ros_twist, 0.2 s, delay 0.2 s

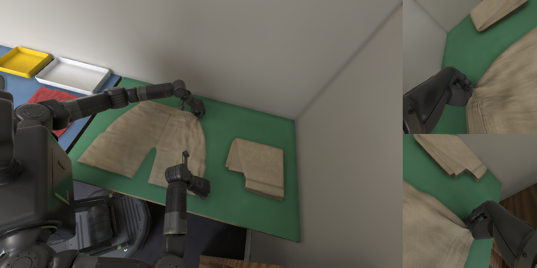R 549 -127 14, -1 1 -100, 88 -48 -1, 0, tips 15 54 118, 21 54 124, 3 57 125, -12 52 122, -27 54 110. L 695 274 15, 0 0 -100, -91 41 0, 0, tips 14 -51 118, 19 -61 126, 3 -58 124, -12 -53 122, -28 -55 109. Base. Camera 372 -326 885, 29 46 -84, 92 -38 11

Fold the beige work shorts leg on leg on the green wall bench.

right_twist: {linear: {x: 0.000, y: 0.000, z: 0.000}, angular: {x: 0.00, y: 0.00, z: 0.00}}
right_gripper: {position: 0.000}
right_thumb: {thumb_x: 0.000, thumb_y: 0.000, thumb_z: 0.000}
right_index: {index_x: 0.000, index_y: 0.000, index_z: 0.000}
right_middle: {middle_x: 0.000, middle_y: 0.000, middle_z: 0.000}
right_ring: {ring_x: 0.000, ring_y: -0.005, ring_z: 0.000}
right_little: {little_x: 0.000, little_y: -0.005, little_z: 0.000}
left_twist: {linear: {x: 0.000, y: 0.000, z: 0.000}, angular: {x: 0.00, y: 0.00, z: 0.00}}
left_gripper: {position: 0.000}
left_thumb: {thumb_x: -0.002, thumb_y: -0.005, thumb_z: 0.002}
left_index: {index_x: 0.000, index_y: 0.000, index_z: 0.000}
left_middle: {middle_x: -0.003, middle_y: 0.005, middle_z: -0.002}
left_ring: {ring_x: 0.000, ring_y: 0.005, ring_z: 0.000}
left_little: {little_x: 0.005, little_y: 0.005, little_z: 0.000}
cmd_vel: {linear: {x: 0.000, y: 0.000}, angular: {z: 0.00}}
